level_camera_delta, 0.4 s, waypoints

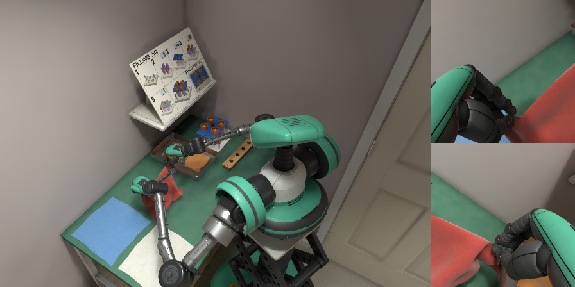R -207 1146 1021, -24 97 1, -87 -22 44, 0, tips 16 49 120, 24 53 125, 5 53 124, -10 43 56, -22 42 51. L -303 1144 863, -11 97 22, 78 22 -59, 0, tips 14 -33 123, 23 -44 124, 4 -43 120, -10 -43 56, -22 -42 51. Base. Camera 1273, 1 70 71, 100 -1 0

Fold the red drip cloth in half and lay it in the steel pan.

R464527522508499515501t502516491i497489495m500490494r500500500l500500501 L463528523511501514500t503477490i496510495m501503498r500500500l501501500 B500500499
